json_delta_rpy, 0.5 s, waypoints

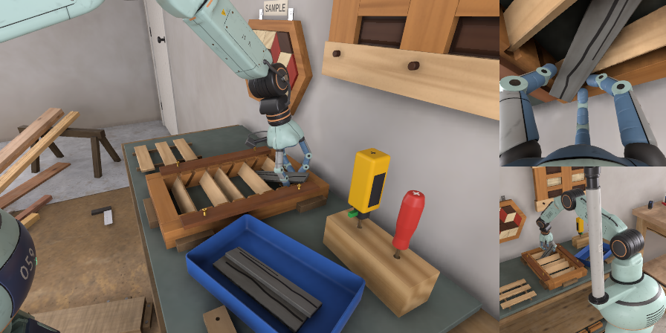R 675 80 832, 27 -15 -95, 84 52 16, 39, tips 0 -52 147, 14 8 147, -14 8 147. Base. Camera 268 -468 1207, 39 79 -47, 90 -44 0

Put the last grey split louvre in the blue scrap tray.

{"arm": {"position": {"x": -0.1, "y": 0.1, "z": 0.0}, "grip": 0.14, "thumb": {"thumb_x": 0.0, "thumb_y": 24.1, "thumb_z": -1.5}, "index": {"index_x": -0.9, "index_y": -2.4, "index_z": -0.7}, "middle": {"middle_x": -0.5, "middle_y": -3.8, "middle_z": 0.1}}}
